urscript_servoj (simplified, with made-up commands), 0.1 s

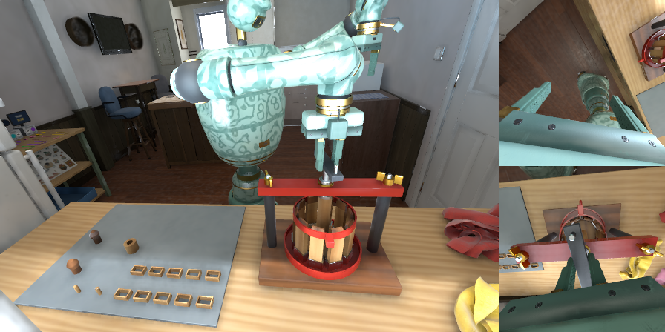R joints 102 24 -92 68 -123 115 -138, 574 -165 296, -1 -1 -100, 58 81 -1, 24. L joints 138 53 -109 111 159 -118 95, 399 255 427, 0 0 -100, 0 -100 0, 110. Torso joints 376. Base. Camera 840 -554 543, -73 49 -47, 59 80 -9
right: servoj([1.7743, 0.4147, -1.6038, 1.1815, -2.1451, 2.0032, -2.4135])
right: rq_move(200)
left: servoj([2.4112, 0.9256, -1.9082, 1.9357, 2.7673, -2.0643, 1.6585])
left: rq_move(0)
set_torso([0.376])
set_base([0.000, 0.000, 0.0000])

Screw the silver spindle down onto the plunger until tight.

right: servoj([1.7525, 0.4160, -1.5622, 1.1889, -2.1955, 2.0302, -2.0007])
right: rq_move(223)
left: servoj([2.4110, 0.9278, -1.9083, 1.9370, 2.7667, -2.0644, 1.6581])
set_base([0.000, 0.000, 0.0001])
